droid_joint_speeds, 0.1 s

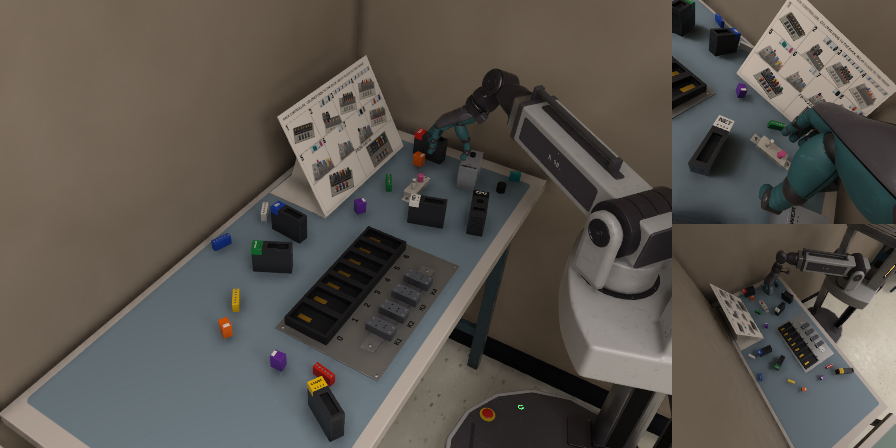R joints 54 94 12 25 -73 -43, 437 -390 171, -5 9 -99, 97 -22 -7, 72, tips 15 4 122, 21 91 122, 4 91 123, -12 92 120, -28 92 103. Torso joints 698. Base. Camera 386 1069 1142, 17 -74 -65, -97 -24 1

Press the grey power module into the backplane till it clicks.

[0.46, -0.22, 0.102, 0.33, 0.03, -0.86, 0.22, 0.000, 0.000, 0.000, 0.000, 0.000, 0.000, 0.000, 0.000, 0.000, 0.000, 0.000, 0.000, 0.000, 0.000, 0.000, 0.000, 0.000, 0.000, 0.00]
